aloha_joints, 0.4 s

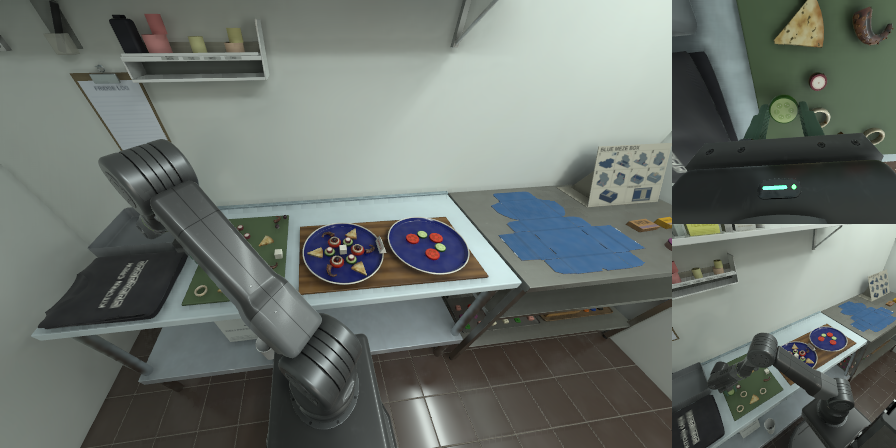R joints -49 57 68 0 55 49, 504 415 55, 0 0 -100, 1 -100 0, 42. Torso joints 520. Base. Head -7 42. Camera -85 -7 718, 74 -9 -67, -12 -99 0
[-0.859, 0.997, 1.179, -0.003, 0.963, 0.852, 0.38, 0.520, 0.000, 0.000, 0.000, -0.120, 0.733]

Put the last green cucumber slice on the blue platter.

[-0.761, 0.843, 1.367, -0.006, 0.931, 0.735, 0.36, 0.520, 0.000, 0.000, 0.000, -0.118, 0.733]
